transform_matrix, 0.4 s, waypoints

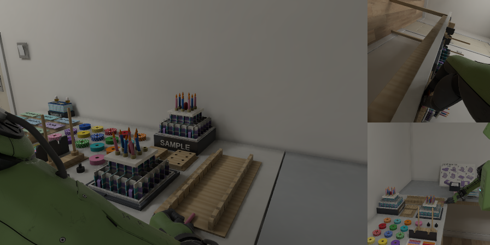R 319 -550 5, 94 -1 -34, 2 100 2, 0, tips 15 37 125, 16 55 126, 7 44 69, -10 40 61. Base. Camera -85 -731 367, 87 39 -29, 41 -91 0
matrix: -0.344 0.017 0.939 0.319 0.023 1.000 -0.010 -0.550 -0.939 0.019 -0.344 0.005; gripper: 0.000; thumb: 0.015 0.037 0.125; index: 0.016 0.055 0.126; middle: 0.007 0.044 0.069; ring: -0.010 0.040 0.061
base: 0.000 0.000 0.000

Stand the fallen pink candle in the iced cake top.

matrix: -0.344 0.019 0.939 0.319 0.023 1.000 -0.012 -0.550 -0.939 0.017 -0.344 0.015; thumb: 0.016 0.045 0.122; index: 0.017 0.047 0.124; middle: 0.007 0.044 0.066; ring: -0.010 0.041 0.059
base: 0.000 0.000 -0.001
